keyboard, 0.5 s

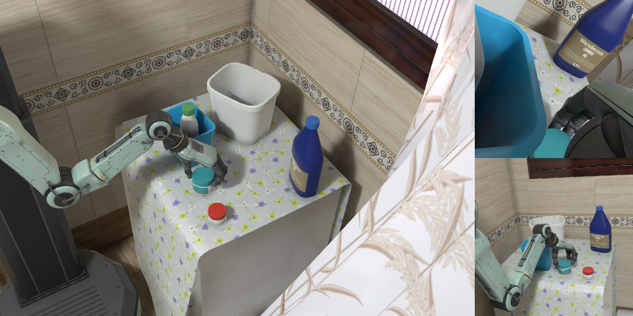R -80 1318 1161, 0 100 0, 100 0 -1, 64, tips 20 14 149, 28 96 150, 5 98 150, -17 93 145. Camera 1374, 2 73 68, 100 -2 0

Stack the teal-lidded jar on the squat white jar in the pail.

> d3 r48 w6 x16 thumb 0 10 -2 index -1 -7 -1 middle -1 -6 -1 ring 0 -3 0
